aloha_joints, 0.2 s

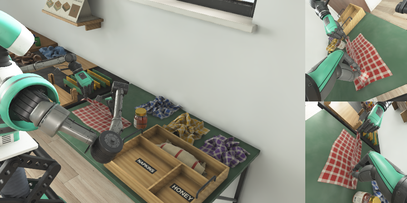R joints 48 46 -45 109 75 -70 -35, 479 -102 94, 12 -3 -99, 21 98 0, 0, tips 14 39 125, 16 53 126, 7 45 63, -10 43 56, -22 42 51. L joints 45 45 -39 106 83 -77 -51, 470 125 95, 11 0 -99, -1 100 0, 0, tips 15 -36 125, 18 -50 125, 6 -45 63, -10 -43 56, -22 -42 51. Torso joints 237. Base. Camera -244 -1051 888, 62 58 -52, 70 -71 5
[0.791, 0.793, -0.678, 1.852, 1.442, -1.339, -0.886, 0.00, 0.015, -0.036, 0.125, 0.018, -0.050, 0.125, 0.006, -0.045, 0.063, -0.010, -0.043, 0.056, -0.022, -0.042, 0.051, 0.842, 0.796, -0.781, 1.904, 1.305, -1.218, -0.613, 0.00, 0.014, 0.039, 0.125, 0.016, 0.053, 0.126, 0.007, 0.045, 0.063, -0.010, 0.043, 0.056, -0.022, 0.042, 0.051, 0.237, 0.000, 0.000, 0.000]

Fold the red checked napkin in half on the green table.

[0.755, 0.808, -0.681, 1.867, 1.461, -1.336, -0.907, 0.00, 0.017, -0.057, 0.118, 0.020, -0.032, 0.117, 0.006, -0.045, 0.063, -0.011, -0.042, 0.056, -0.021, -0.042, 0.051, 0.806, 0.813, -0.785, 1.925, 1.310, -1.204, -0.605, 0.00, 0.017, 0.059, 0.117, 0.020, 0.033, 0.118, 0.007, 0.045, 0.063, -0.010, 0.043, 0.056, -0.022, 0.041, 0.051, 0.237, 0.000, 0.000, 0.000]
